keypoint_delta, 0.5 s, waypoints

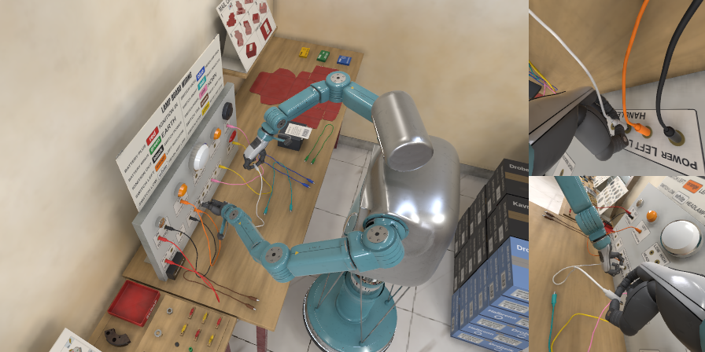R -34 1136 993, 0 100 0, -85 0 -53, 0, tips 18 36 106, 19 56 107, 7 45 63. L -235 1228 888, -91 0 41, -29 -71 -65, 2, tips 17 -34 107, 19 -55 108, 6 -46 63. Base. Camera 1329, 0 77 64, 100 0 0

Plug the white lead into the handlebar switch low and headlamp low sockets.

R499500500t501512495i502486490m500500500 L490500503501503502498497496t502485493i504516489m500500500 B500500500
